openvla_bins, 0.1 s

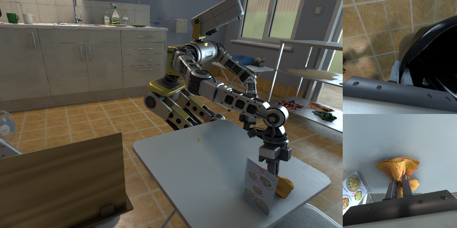R 329 209 670, 7 97 22, 74 -20 65, 12. L 429 115 1196, -3 95 30, 9 30 -95, 6. Base. Camera 1012, 4 -91 -41

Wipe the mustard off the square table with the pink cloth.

134 130 124 121 129 124 17 128 128 128 128 128 128 1 128 128 128
